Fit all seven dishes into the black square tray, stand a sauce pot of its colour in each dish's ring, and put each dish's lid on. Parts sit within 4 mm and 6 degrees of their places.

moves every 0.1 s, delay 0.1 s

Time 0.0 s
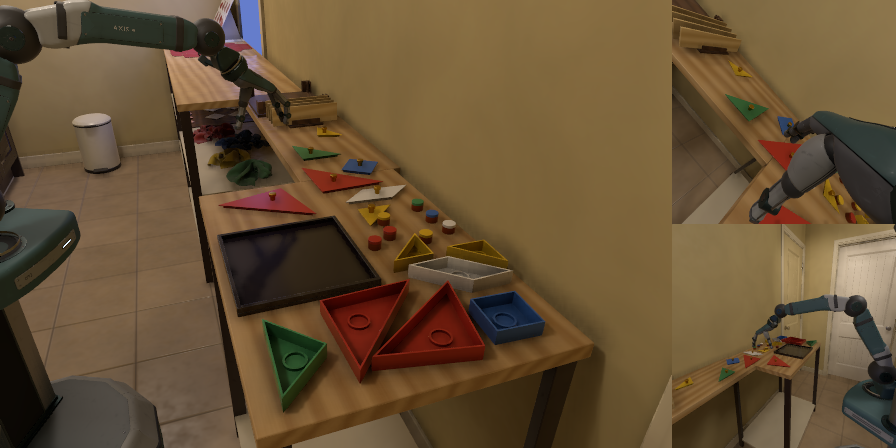C529 R452595548500600501587500549096t515488623i521606624m504606625e352536486

hold
R500498500
R500494500e500495500
R500489500e500488500
R500485500e500483500
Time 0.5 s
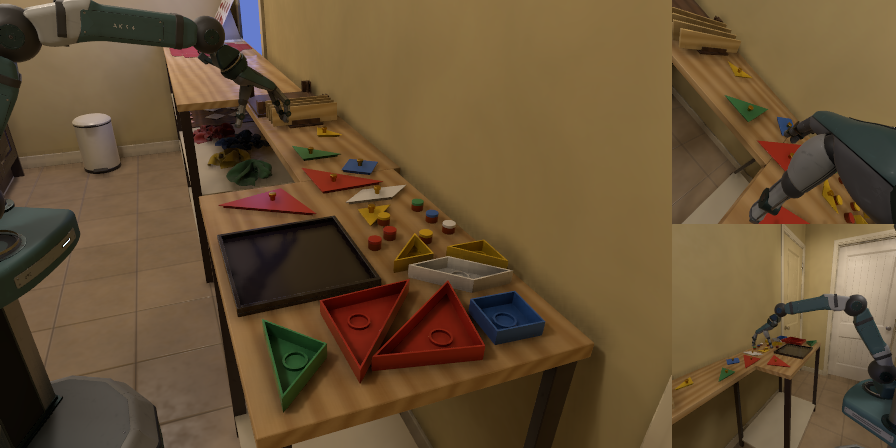C529 R452592548500600501587500549096t515488623i521606624m504606625e352533486

R500481500e500481500
R500476500e500480500
R500474500e500479500
R500476499e500479500
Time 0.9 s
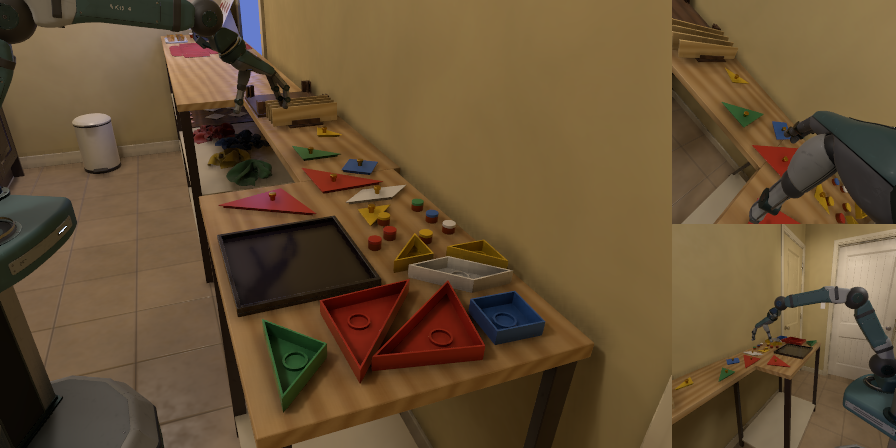C529 R452583548500600501587500549096t515488623i521606624m504606625e352527486

R500479499e500479500
R500480500e500479500
R500479500e500479500
R500481500e500479500
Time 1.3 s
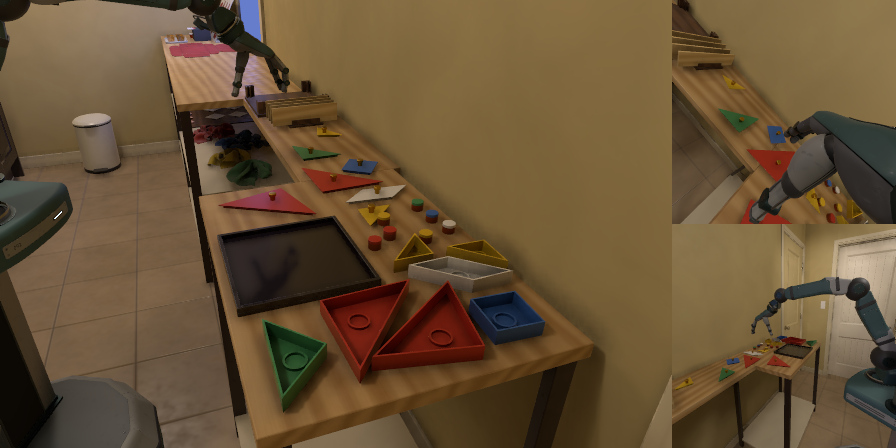C529 R452573548500600501587500549096t515488623i521606624m504606625e352515486

R500480500e500479500
R500479500e500479500
R499478500e500479500
R500479500e500479500
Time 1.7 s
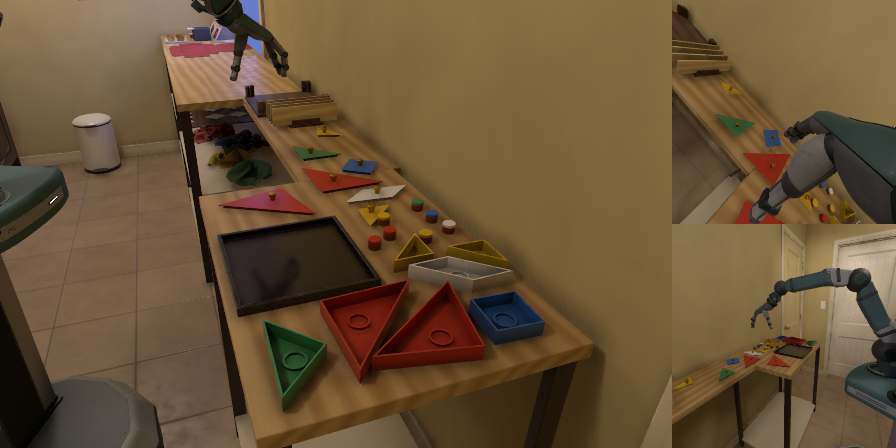C529 R452563548500600501587500549096t515488623i521606624m504606625e352506486

R500479500e500479500
R500480499e500479500
R500479499e500479500
R500479500e500479500
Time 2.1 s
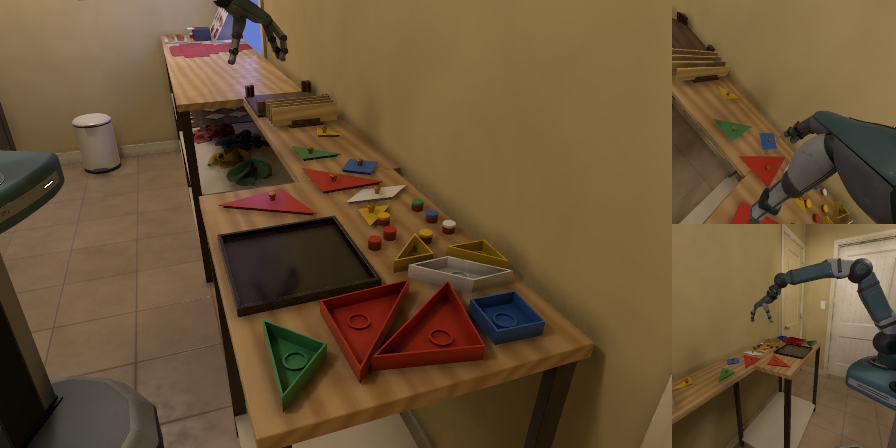C529 R452554548500600501587500549096t515488623i521606624m504606625e352496486

R500479500e500479500
R500479500e500479500
R500480500e500479500
R500483500e500479500
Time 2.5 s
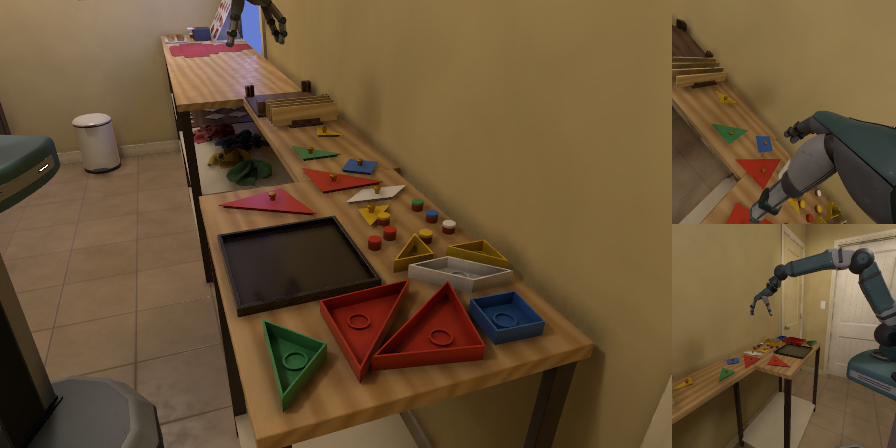C529 R452546548500600501587500549096t515488623i521606624m504606625e352489486

R500488500e500482500
R500494500e500490500
hold
R500499500
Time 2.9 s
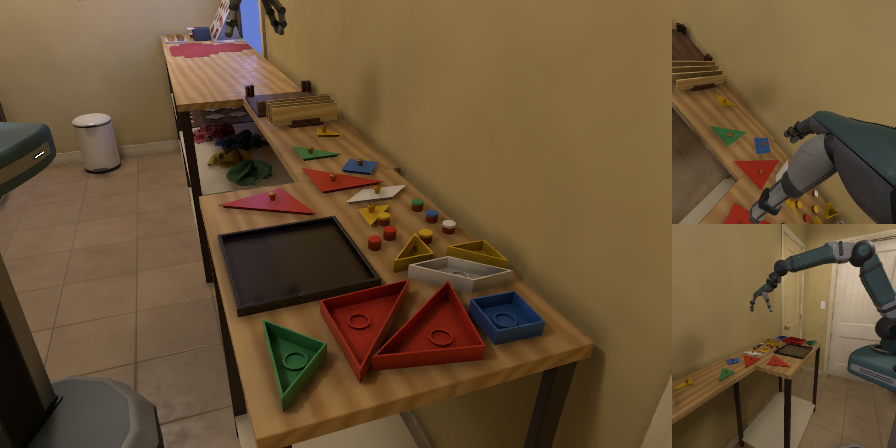C529 R452542548499600501587500549096t515488623i521606624m504606625e352482486

hold
hold
hold
B500500498
B500500491
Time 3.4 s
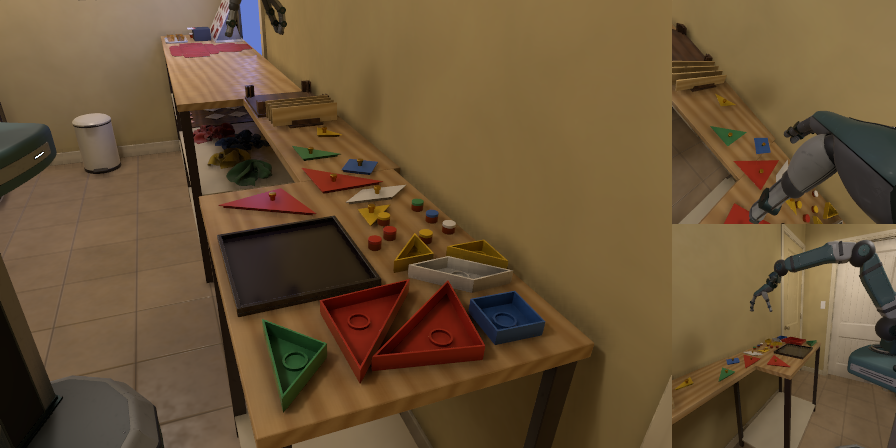C529 R452542548500600501587500549096t515488623i521606624m504606625e352482486

B500500480
R500499498 B500500468
B500500457
R501500499 B500500448
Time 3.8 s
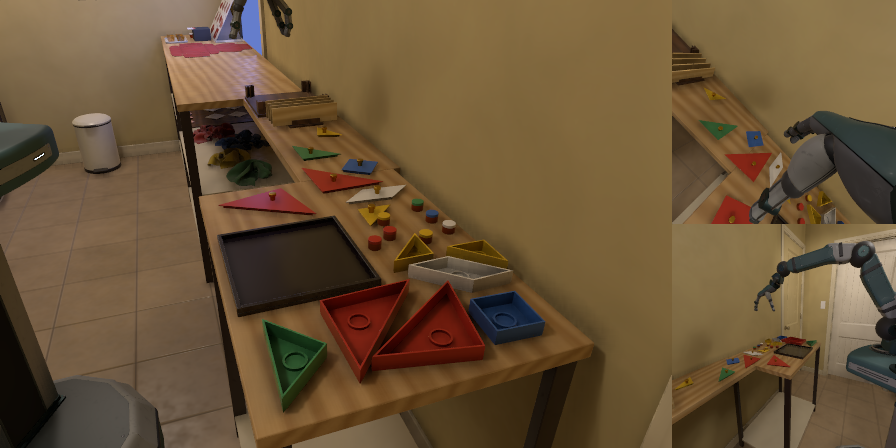C529 R459542534500600501591500540096t515488623i521606624m504606625e354482482

B500500441
R500500499 B500500435
B500500429
R500499499 B500500425
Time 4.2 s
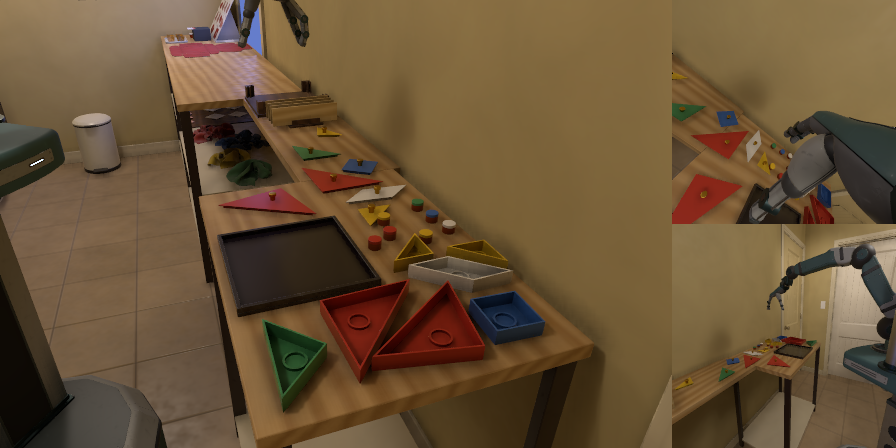C529 R468542507500600501597500524096t515488623i521606624m504606625e355482474

B500500423
B500500422
B500500423
B500500426
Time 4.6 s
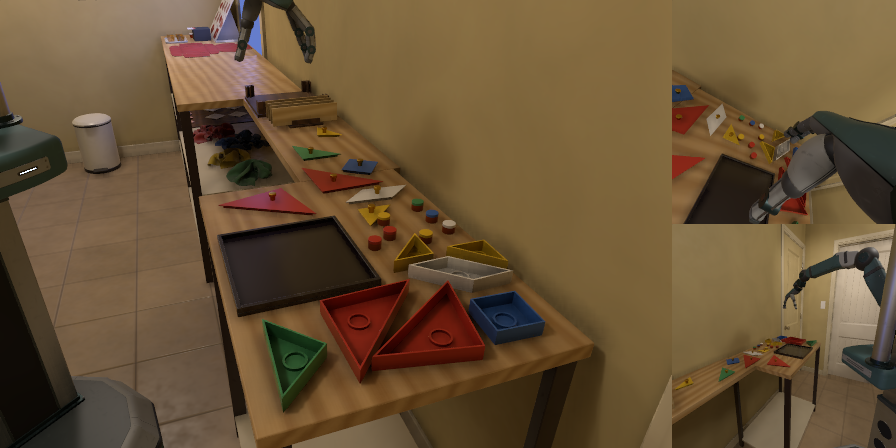C529 R472542467500600501600500501096t515488623i521606624m504606625e355482462

B500500431
B500500437
B500500444
B500500453
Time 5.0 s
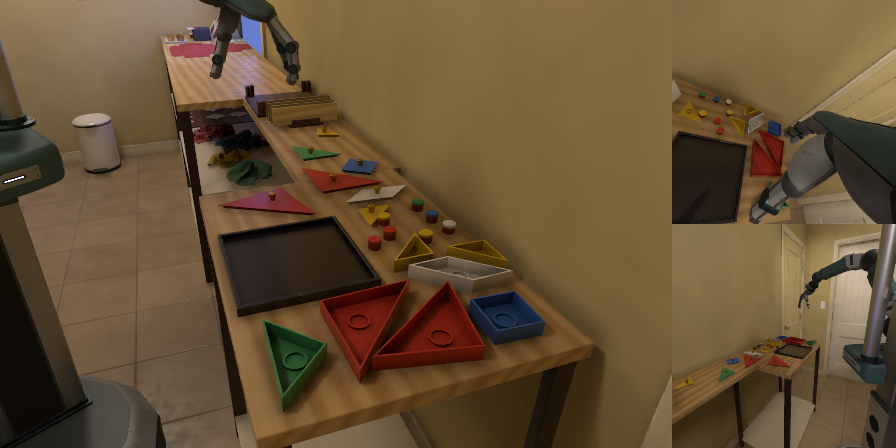C529 R467542429500600501598500478096t515488623i521606624m504606625e352482450

B500500463
R500500501 B500500473
B500500484
R500500501 B501500494
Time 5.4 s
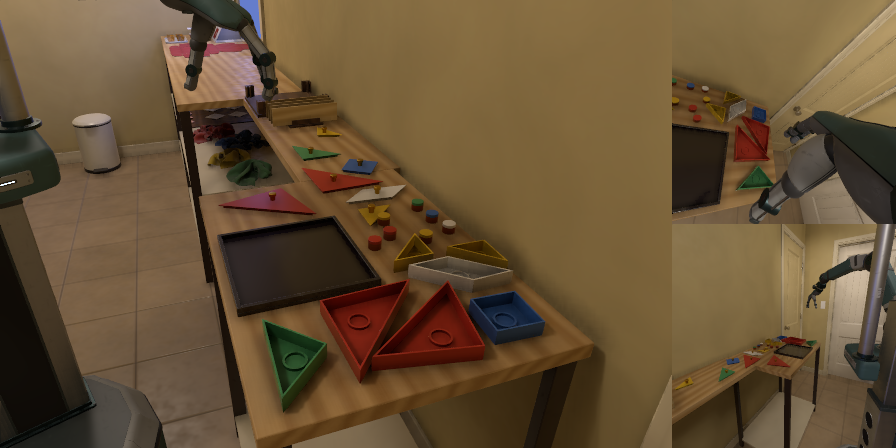C529 R463542415500600501595500470096t515488623i521606624m504606625e350482446

B507500500
B518500501
B529500501
B539500501
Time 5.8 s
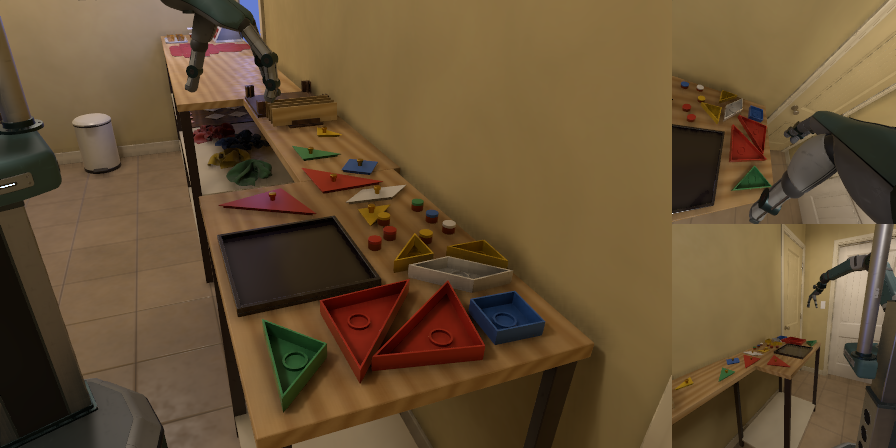C529 R468542410500600501595500470096t515488623i521606624m504606625e354482440

B547500501
B555500500
B560500500
B564500500
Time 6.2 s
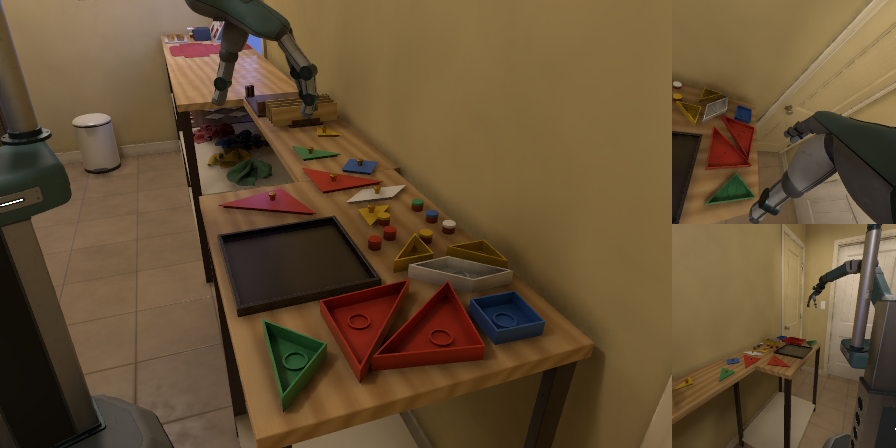C529 R482542391500600501595500470096t515488623i521606624m504606625e369482421

B565500500
B566500500
B563500501
B558500501
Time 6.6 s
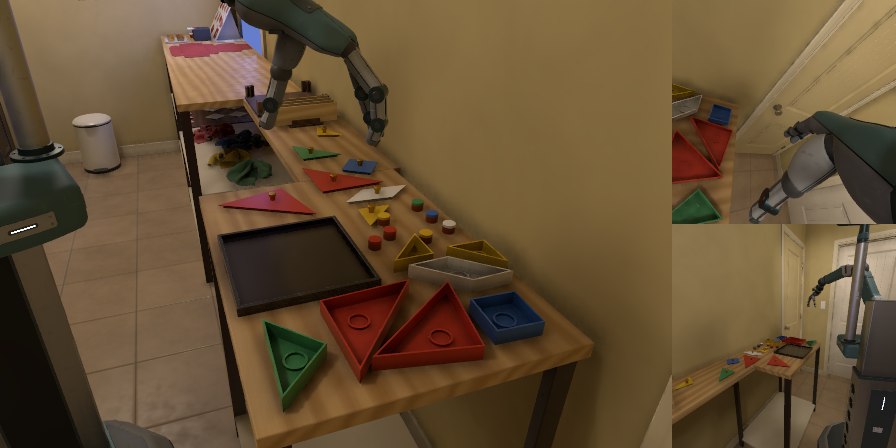C529 R498542371500600501595500470096t515488623i521606624m504606625e382482404

B553500500
R499499501 B545500500
B536500500
B526500500
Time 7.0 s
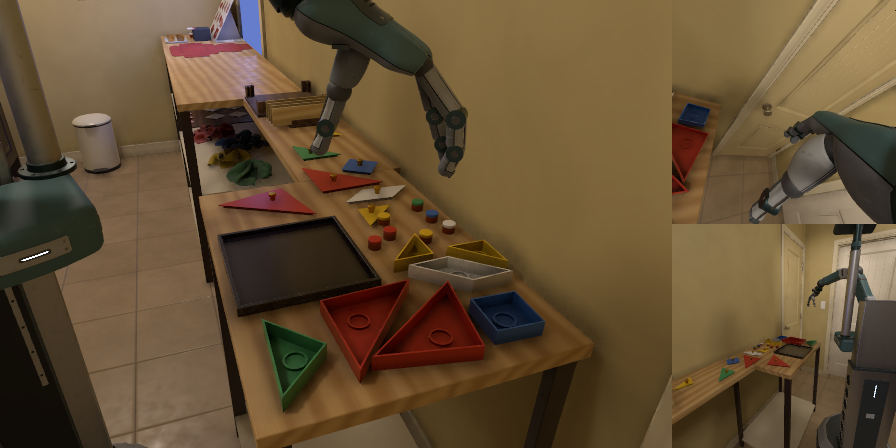C529 R512542354500600501595500470096t515488623i521606624m504606625e397482386

B514500500
B505500501
B501500506
B501500514
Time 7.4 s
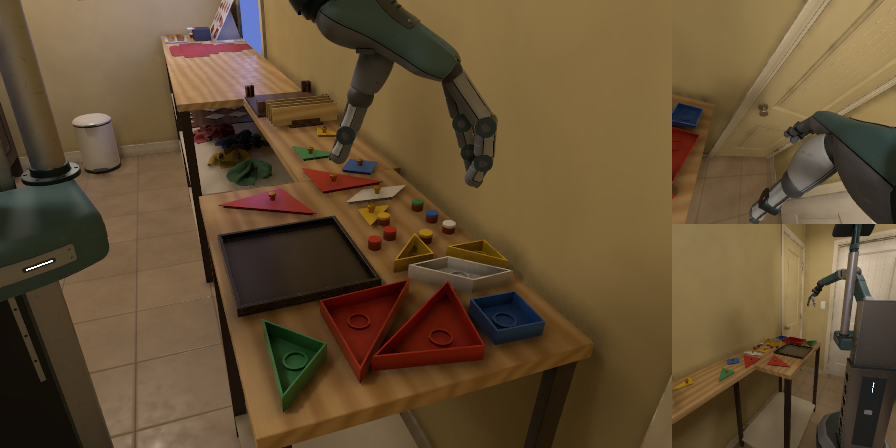C529 R515542351500600501596500471096t515488623i521606624m504606625e401482380

B502500522
R501500500 B504500530
B505500538
R500500501 B505500545
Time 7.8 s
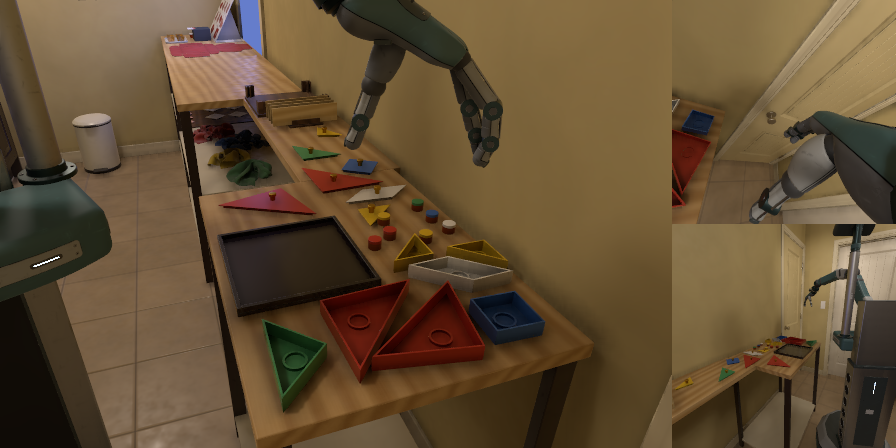C529 R520542364500600501598500479096t515488623i521606624m504606625e404482383

B506500552
B507500557
B508501563
R500500500 B509501568
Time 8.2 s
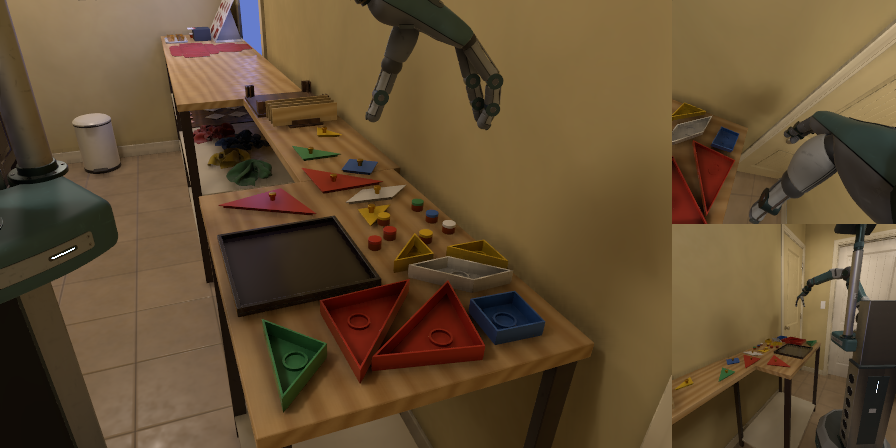C529 R526542392500600501600500497096t515488623i521606624m504606625e409482390

B509501571
B509501575
B510501578
R500500501 B511501581
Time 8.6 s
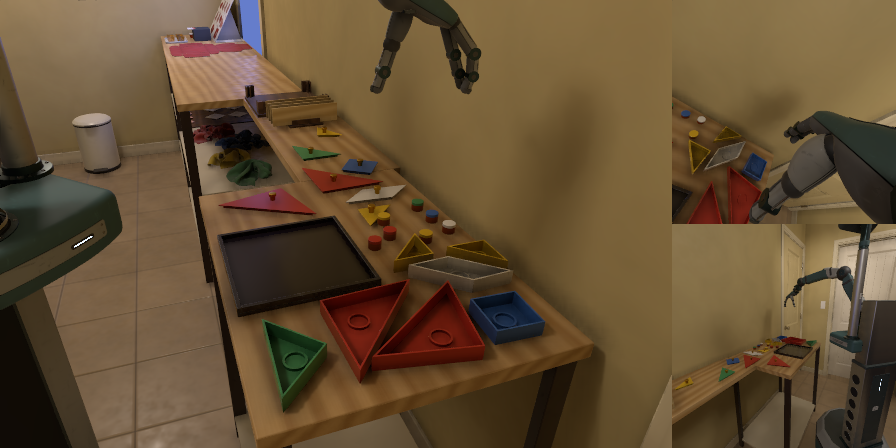C529 R527542428500600501598500520096t515488623i521606624m504606625e413482400

B510501581
B510501581
B510501581
B510501581
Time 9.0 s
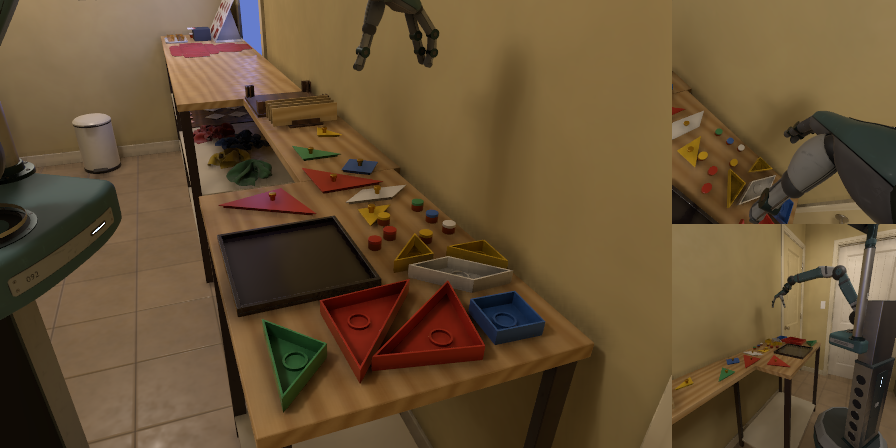C529 R519542467499600501590500544096t515488623i521606624m504606625e416482411

B510501578
B510501575
B509501571
B508501567
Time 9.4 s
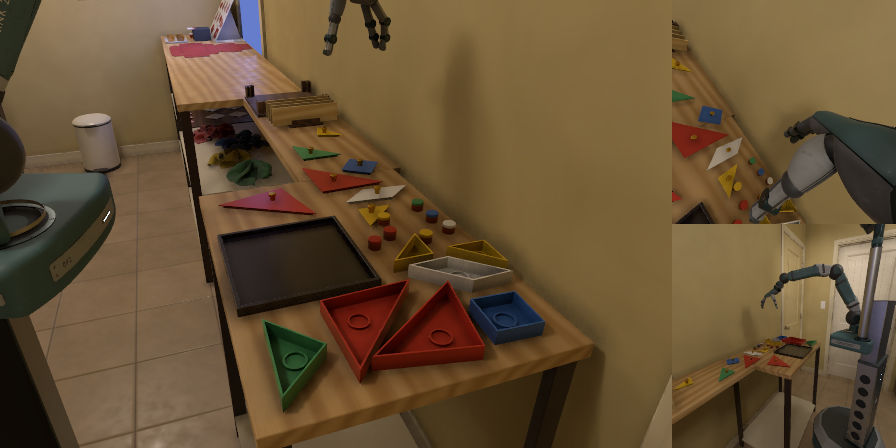C529 R505542497499600501579500561096t515488623i521606624m504606625e416482420

B507501562
B507501556
R500499499 B506501550
B505501543
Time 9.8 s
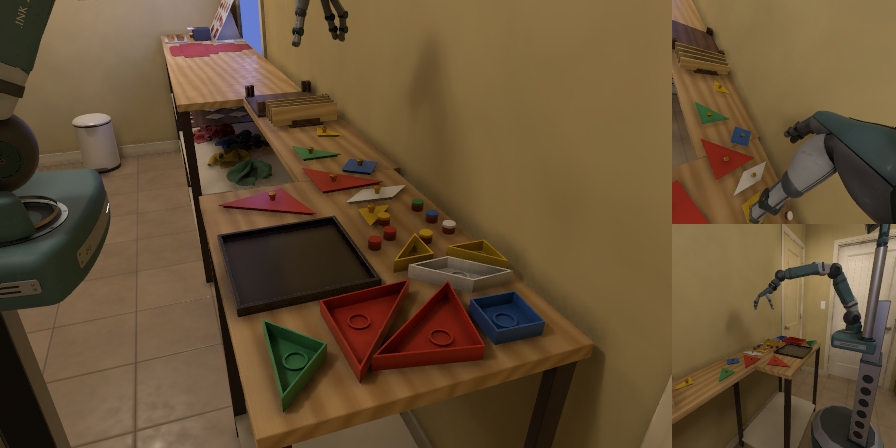C529 R485542522499600501565500576096t515488623i521606624m504606625e413482430

R500500499 B505501536
B504500529
B502500521
B501500513
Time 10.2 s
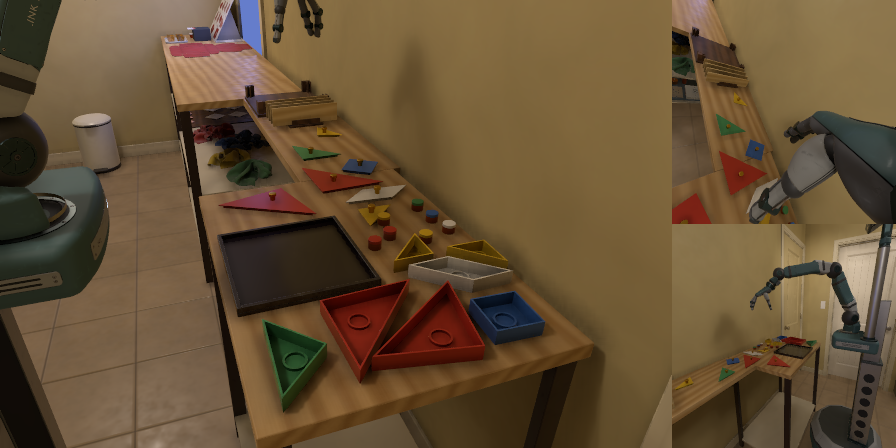C529 R475542532499600500558500581096t515488623i521606624m504606625e411482434

R500499499 B501500506
hold
hold
R500500500
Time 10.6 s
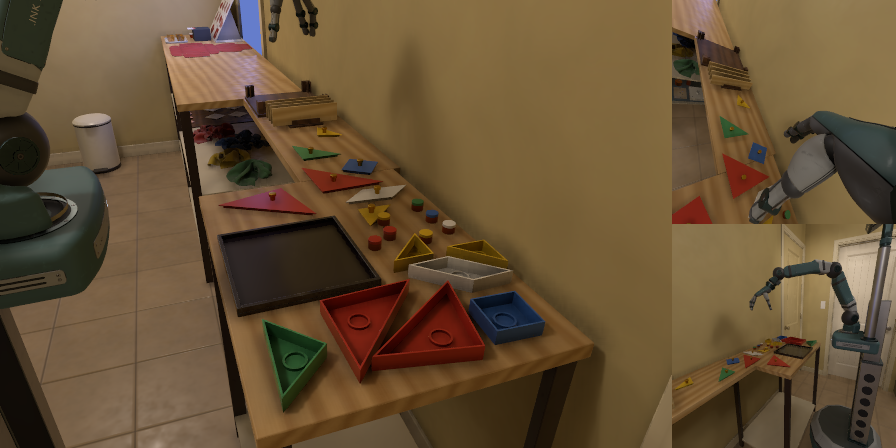C529 R474542533499600500557500582096t515488623i521606624m504606625e411482434

hold
hold
Rt500506501m500492500
Rt498512502i501495501m500483501
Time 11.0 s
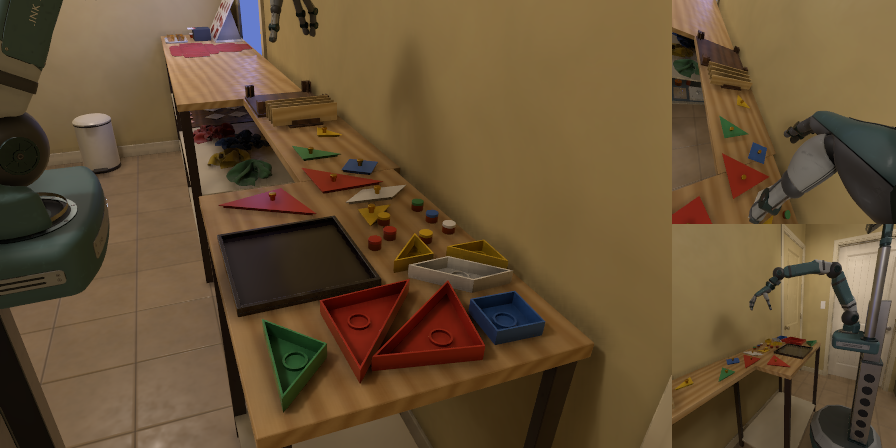C529 R474542533499600500557500582096t515489623i521606624m504605625e411482434

Rt498516502i501483504m499483501
Rt500518501i503483504m499488502
Rt501516500i502483503m499486500
Rt501512499i500483501m500486499
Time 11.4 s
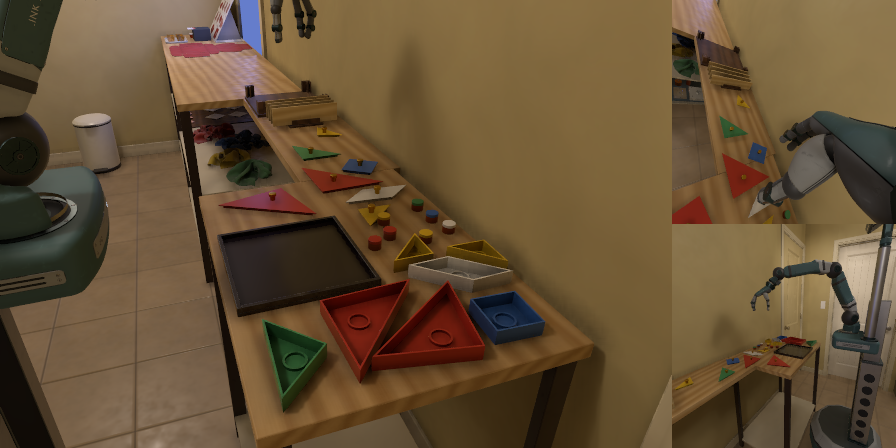C529 R474542533499600500557500582066t514507625i523590628m503587627e411482434

Rt501506499i499483500m500486499
Ri499483499m501488499
Ri499483498m501488499
Ri498483497m501488498
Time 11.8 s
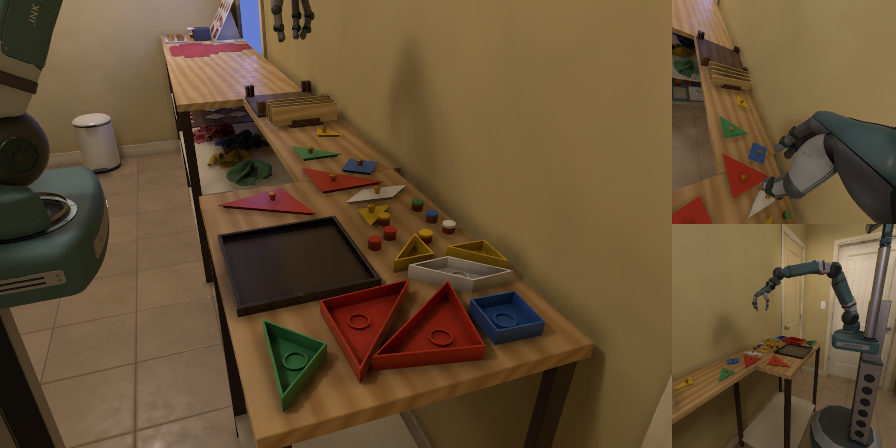C529 R474542533499600500557500582036t515516624i523566628m504568626e411482434

Ri498486496m500488497
Rm500488497
R501501498500501500500i500495497m500488496
R505506488500504502500i500496497
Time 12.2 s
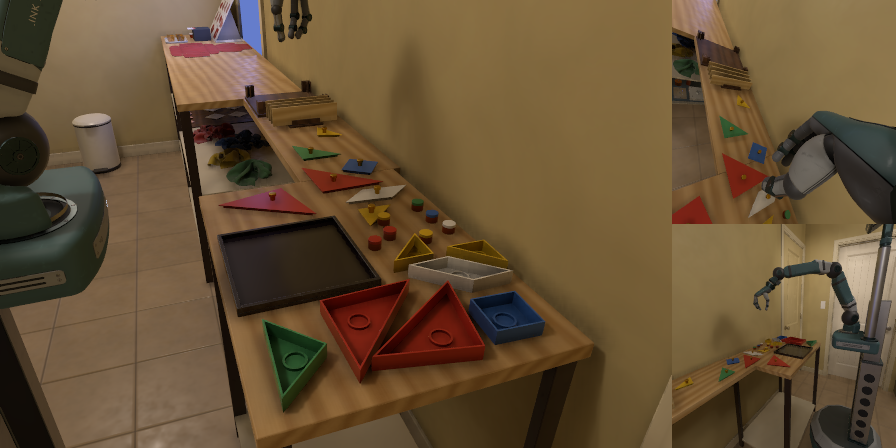C529 R474542533499600500558500582021t515516624i521551624m504553622e411482434

R510511477499509505500i500496497
R516517464498513507500
R521522456498517508500
R523524450499519509500
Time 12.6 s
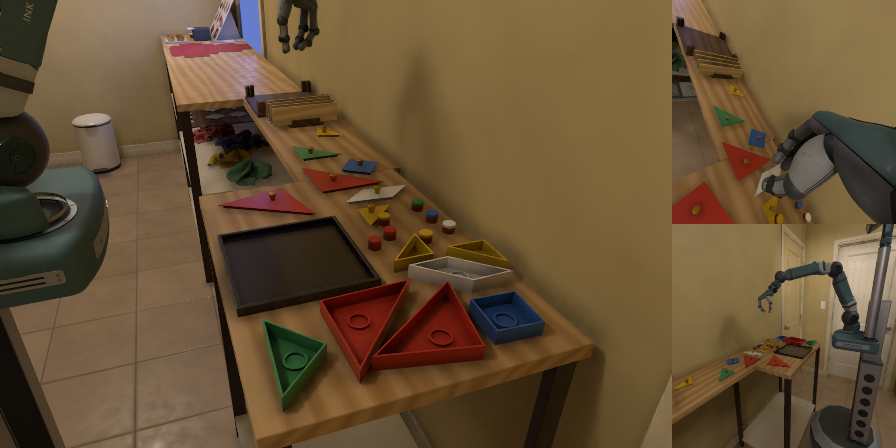C529 R479548522491600500569506572017t515516624i521548621m504548620e412481431

R524525448498520509500
R525526446498522510500
R526526446498522510500
R526526445499522509500
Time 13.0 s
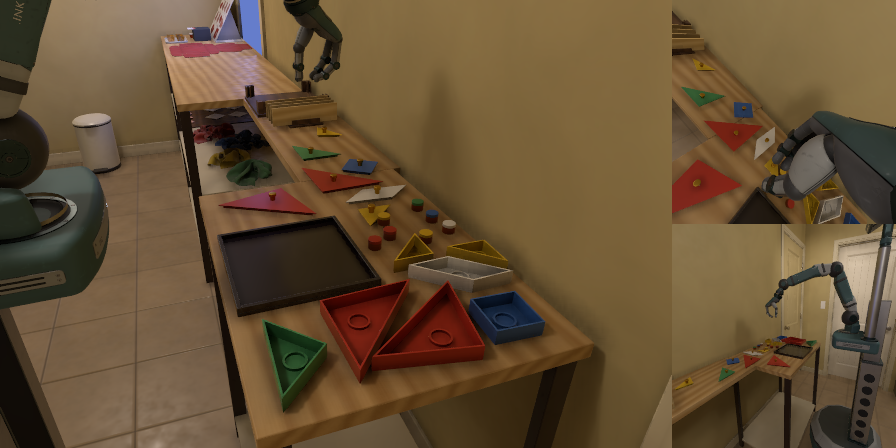C529 R490560497475597504588521543017t515516624i521547621m504548620e415480424

R525526445499523509500
R525526444499523509500
R525527444499523509500
R525527443499524509500
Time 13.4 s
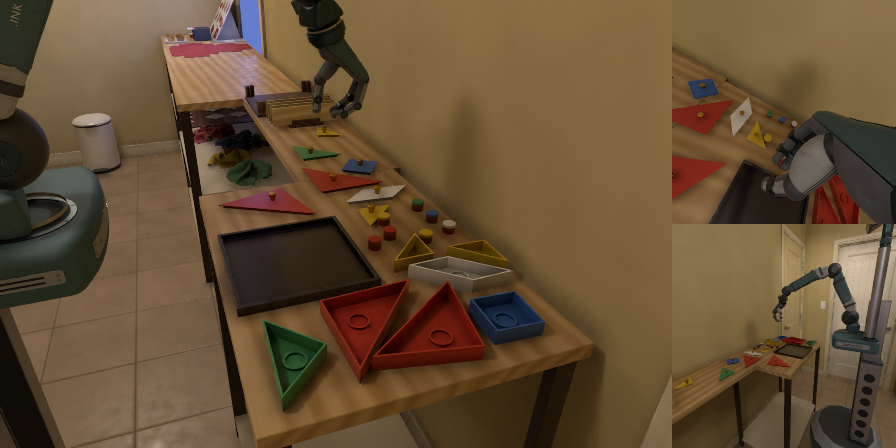C529 R499570477466593512594532514017t515516624i521547621m504548620e418480421

R525526443500524508500
R524527444500524508500
R524527443500524508500
R524526443500524508500
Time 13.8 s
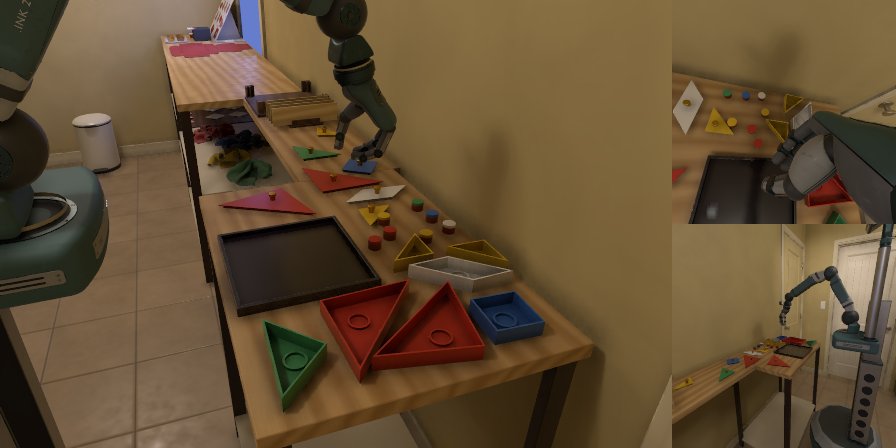C529 R509582454461589525587544480017t515516624i521547621m504548620e427483417

R524526444500524508500
R523527444500524508500
R523527444500524507500
R522527445500524507500
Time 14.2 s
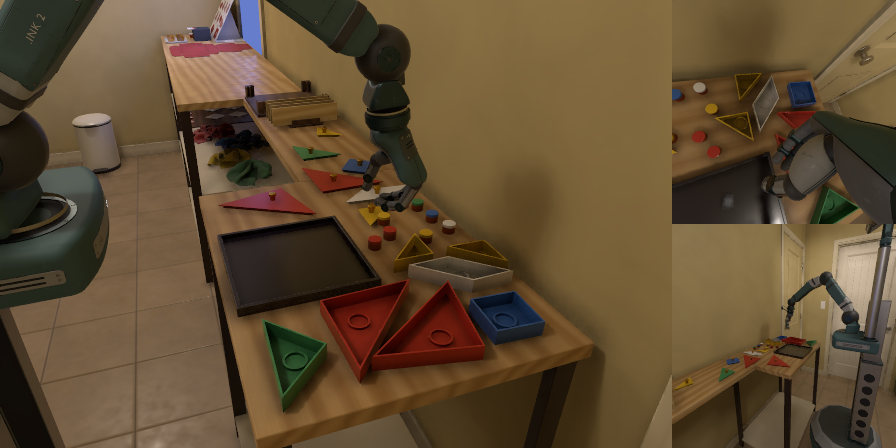C529 R520595428463583541565555447017t515516624i521547621m504548620e442491409

R522527445500523507500
R522527446500523507500
R522527447500523507500
R521526447500522507500
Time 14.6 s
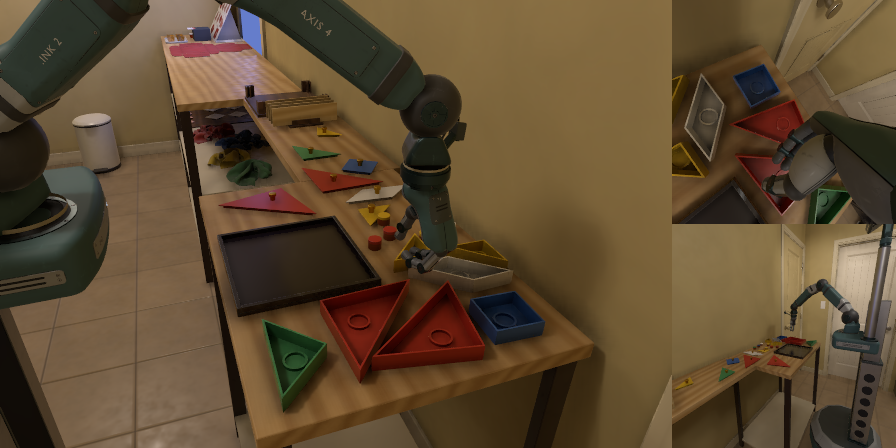C529 R530606405471579553536561429017t515516624i521547621m504548620e455503399

R521526448500521507500
R520525452500519507500
R517523460500517506500
R511521474500511503500
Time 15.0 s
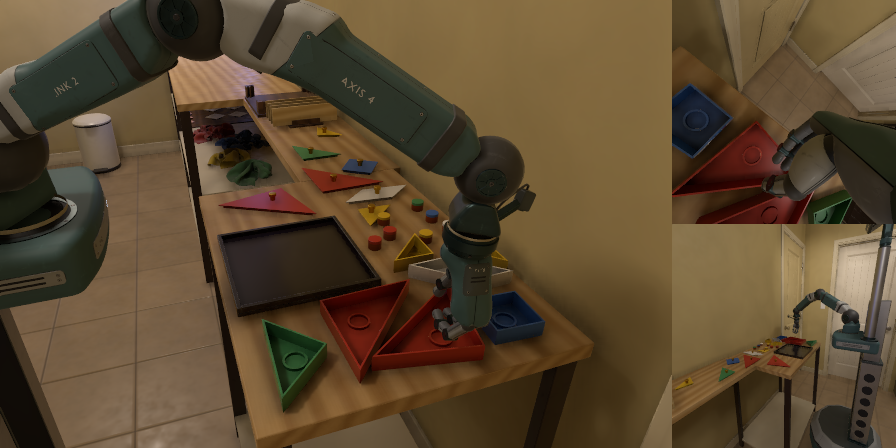C529 R539617384479576561507563423017t515516624i521547621m504548620e465521389

R505519487500505501500
R502512496500502500500
hold
hold
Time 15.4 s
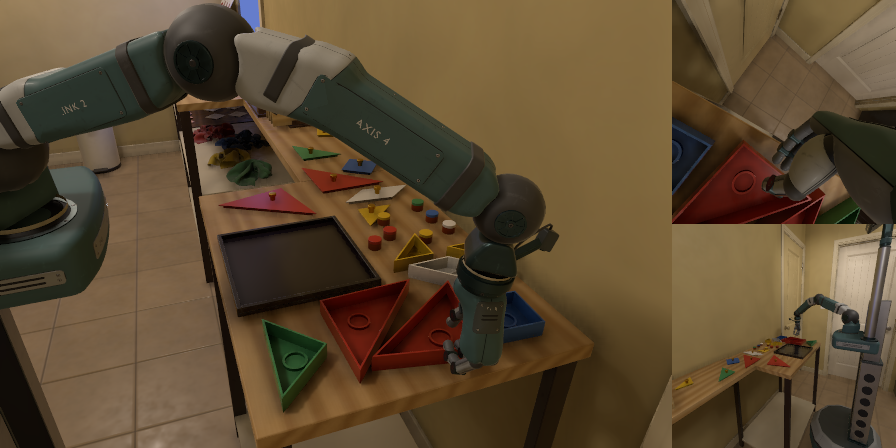C529 R541622381481576562502563423017t515516624i521547621m504548620e467527386

hold
hold
R499510503t500499500
R499520505
R499524504
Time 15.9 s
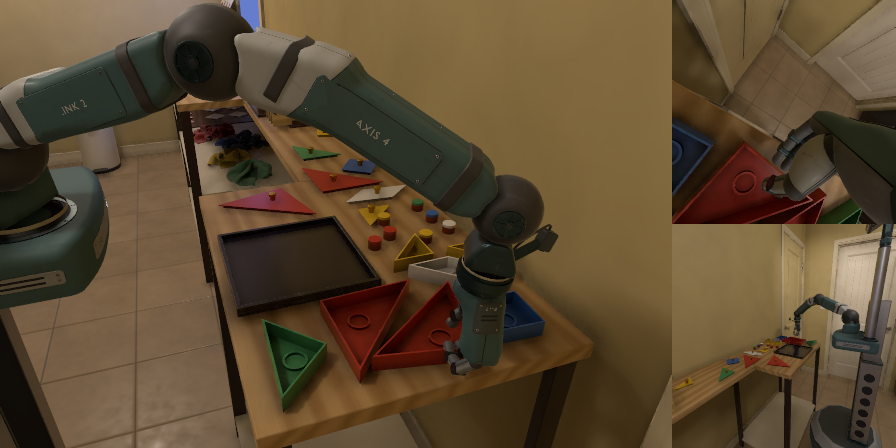C529 R540625382481576562503563423017t515516624i521547621m504548620e468528387

R500521502
R499512500
R500503500
Rm501501500
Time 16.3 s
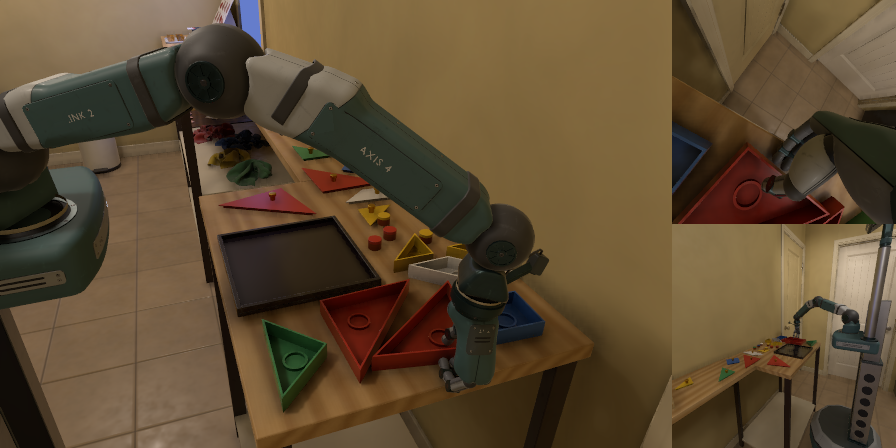C529 R540632382481576562503563423017t515515624i521547621m504547620e469531387

Rm501501501
Rt499509500i500497498
Rt497506501m500501501
Rt497506501i500497498m500497497
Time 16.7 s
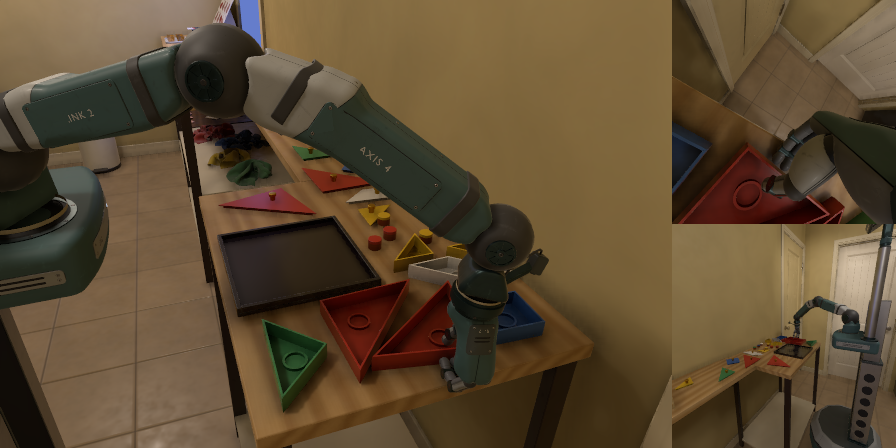C529 R540632382481576562503563423013t515519625i521546620m505547620e469531387

Rt499507501
Rt501509500i500499499m500497497
Rt501510499m500498497
Rt501512499i499499499m500500499
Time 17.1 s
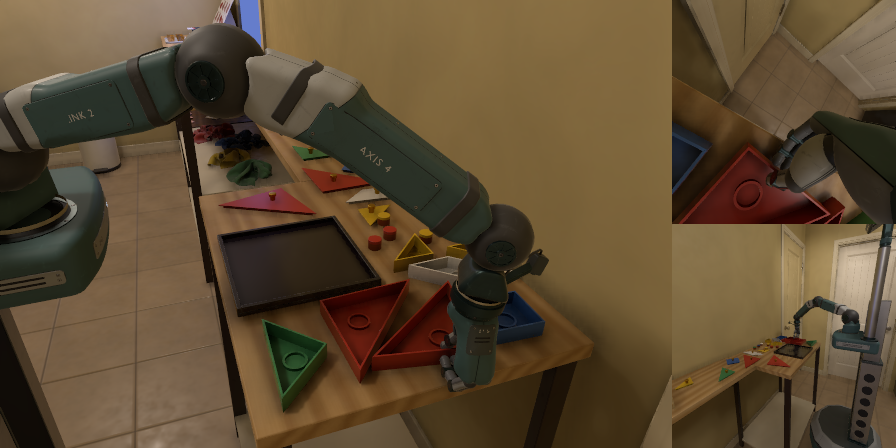C529 R540632382481576562503563423004t513525626i521544619m505544617e469531387

Rt501513498i499497498
Rt502515497i499495497
Rt502517496i500494496
Rt503517496i500493496m500500501
